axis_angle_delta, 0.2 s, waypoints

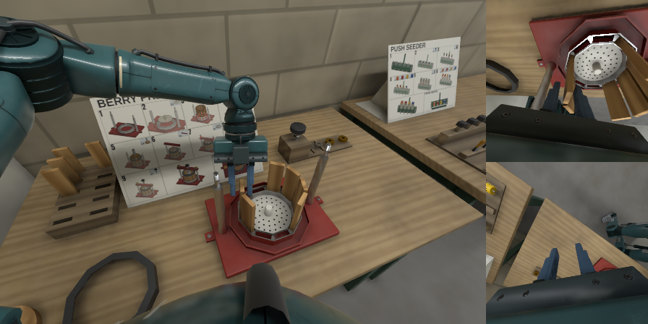R 455 -493 284, 0 0 -100, -95 31 0, 33. L 409 34 127, -40 -5 -92, 12 -99 0, 27. Base. Head 5 43. Camera 112 7 491, 73 6 -68, 8 -100 0

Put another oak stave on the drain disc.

right position: 0.0 0.0 0.0
left position: 0.0 0.0 0.0; rotation: -0.80 0.10 -0.59 0.1
